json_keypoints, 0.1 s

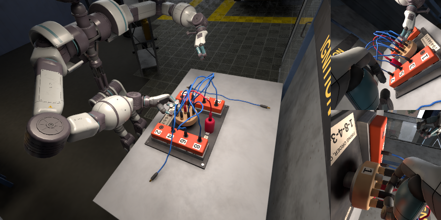R 565 -40 138, 92 -12 -37, 17 98 10, 0, tips 22 45 132, 27 73 135, 9 56 79. L 568 368 241, 40 -20 -90, -19 94 -29, 6, tips 24 -39 133, 26 -77 135, 9 -54 93. Base. Camera 898 -598 807, -43 57 -70, 87 48 -14
{"right": {"points": [454.4, -25.8, 182.4, 563.2, -50.2, 136.9, 566.6, -30.6, 138.9], "thumb": [21.8, 45.3, 131.8], "index": [27.3, 72.9, 135.3], "middle": [8.9, 55.6, 78.5]}, "left": {"points": [520.0, 391.3, 348.2, 565.3, 380.0, 236.9, 570.2, 355.4, 244.5], "thumb": [24.1, -39.1, 132.7], "index": [26.2, -77.4, 135.3], "middle": [8.9, -54.2, 92.5]}, "base": [0.0, 0.0, 0.000]}

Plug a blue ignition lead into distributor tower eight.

{"right": {"points": [454.5, -27.9, 182.1, 563.7, -52.3, 137.6, 567.1, -32.7, 139.7], "thumb": [28.6, 70.8, 114.9], "index": [32.9, 45.6, 116.1], "middle": [8.9, 55.6, 77.7]}, "left": {"points": [519.2, 390.3, 349.4, 564.7, 379.1, 238.1, 569.6, 354.5, 245.7], "thumb": [24.3, -39.2, 132.7], "index": [26.2, -77.3, 135.3], "middle": [8.9, -54.2, 92.7]}, "base": [-0.1, -0.1, 0.000]}
